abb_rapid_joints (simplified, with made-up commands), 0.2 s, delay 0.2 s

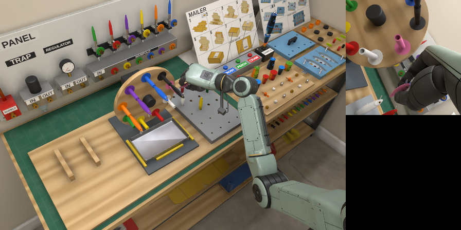R joints 99 32 95 43 -65 -59, 117 -737 958, 11 -65 -75, 69 -50 53, 1, tips 19 40 149, 22 66 151, 8 54 76, -14 51 68. Torso joints 513. Base. Camera 517 27 1732, -28 -61 -74, -92 39 3
MoveAbsJ [99.1,31.9,94.5,43.4,-65.4,-59.4], v10, fine, tool0;
g_MoveTo 1.0;
Set_thumb [18.9,39.9,148.7];
Set_index [21.8,66.3,150.5];
Set_middle [8.3,53.8,76.1];
Set_ring [-13.8,50.9,68.0];
Set_torso [512.9];
Set_base [0.0,0.0,0.0];

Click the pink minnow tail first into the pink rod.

MoveAbsJ [101.5,16.3,105.2,68.0,-50.1,-89.1], v500, fine, tool0;
g_MoveTo 0.0;
Set_thumb [21.1,51.2,145.7];
Set_index [23.9,55.2,147.6];
Set_middle [8.3,54.4,75.5];
Set_ring [-13.8,52.2,67.6];
